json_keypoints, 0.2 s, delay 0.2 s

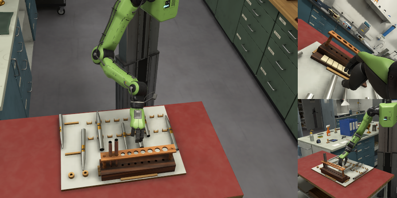R 464 -403 999, 6 -12 -99, 84 -53 12, 24, tips 15 27 124, 23 66 126, 7 66 126, -10 40 66. Base. Camera 1244 -1009 2167, -56 47 -68, 59 80 6
{"arm": {"points": [455.9, -389.1, 1117.9, 445.0, -391.3, 996.3, 482.3, -414.9, 1001.5], "thumb": [15.0, 26.9, 124.2], "index": [23.3, 66.4, 125.6], "middle": [6.7, 66.2, 125.7], "ring": [-9.6, 39.7, 65.5]}, "base": [0.0, 0.0, 0.000]}

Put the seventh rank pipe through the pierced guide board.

{"arm": {"points": [439.2, -405.2, 1115.4, 427.0, -390.2, 994.9, 456.6, -423.4, 995.9], "thumb": [15.2, 26.8, 124.2], "index": [23.3, 66.5, 125.6], "middle": [6.7, 66.3, 125.7], "ring": [-9.6, 39.1, 65.8]}}
